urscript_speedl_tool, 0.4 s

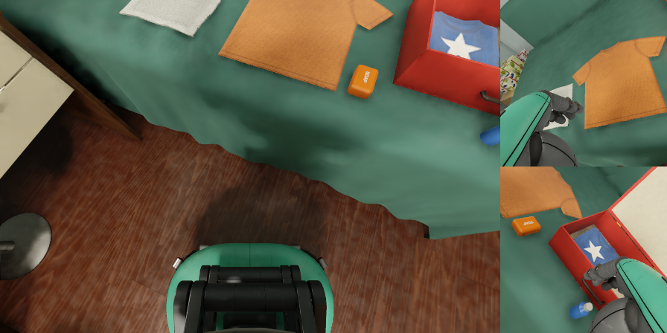R 461 178 99, 0 100 0, 0 0 100, 96, tips 15 -12 123, 21 106 124, 4 106 125, -13 107 122, -28 104 102. L 76 53 215, 0 100 0, 0 0 -100, 96, tips 15 12 123, 21 -106 124, 4 -106 125, -13 -107 122, -28 -104 102. Base. Head 0 43. Camera 418, 0 95 31, 100 0 0

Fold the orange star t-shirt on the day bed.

speedl(in_tool([0.000, 0.000, 0.000, 0.00, 0.00, 0.00]), a=5) # right
rq_move(0) # right
set_thumb([0.000, 0.000, 0.000]) # right
set_index([0.000, 0.000, 0.000]) # right
set_middle([0.000, 0.000, 0.000]) # right
set_ring([0.000, 0.000, 0.000]) # right
set_little([0.000, 0.000, 0.000]) # right
speedl(in_tool([0.000, 0.000, 0.000, 0.00, 0.00, 0.00]), a=5) # left
rq_move(0) # left
set_thumb([0.000, 0.000, 0.000]) # left
set_index([0.000, 0.000, 0.000]) # left
set_middle([0.000, 0.000, 0.000]) # left
set_ring([0.000, 0.000, 0.000]) # left
set_little([0.000, 0.000, 0.000]) # left
set_base([0.139, 0.057, -0.181])
set_head([0.00, 0.00])
